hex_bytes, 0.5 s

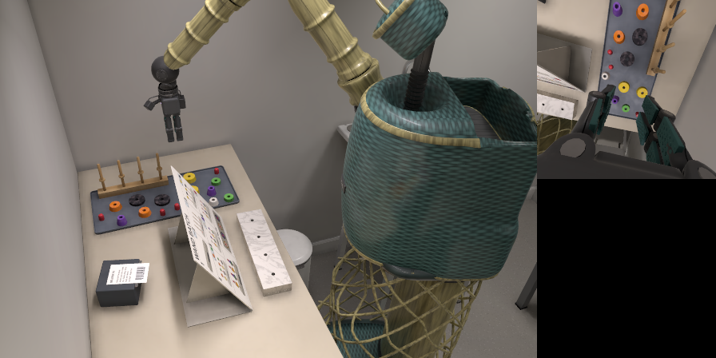R -314 897 1410, 1 100 -1, -27 1 96, 46. Base. Camera 2058, 1 61 79, 100 -1 0

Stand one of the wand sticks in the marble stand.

AF7B3AB3C7F080F7E496F800800800
